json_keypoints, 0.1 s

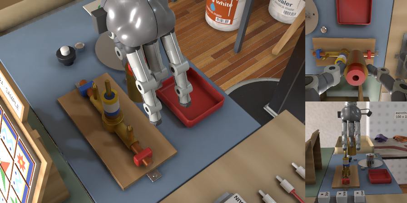R 667 -42 1057, 0 0 -100, 4 100 0, 36, tips 0 -31 175, 30 94 176, 0 29 177, -30 95 176. Camera 890 298 1515, -36 -47 -80, -80 60 0
{"arm": {"points": [666.9, -42.5, 1177.5, 665.8, -70.4, 1057.4, 667.9, -14.0, 1057.5], "thumb": [0.0, -31.1, 175.4], "index": [30.3, 94.2, 176.5], "middle": [0.0, 28.7, 177.3], "ring": [-30.3, 95.0, 176.4]}}

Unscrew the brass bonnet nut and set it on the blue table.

{"arm": {"points": [644.5, -10.7, 1136.7, 637.2, -29.9, 1016.6, 651.9, 9.2, 1016.7], "thumb": [0.0, -7.3, 166.6], "index": [30.3, 94.9, 176.0], "middle": [0.0, -4.8, 163.5], "ring": [-30.3, 94.9, 175.6]}}
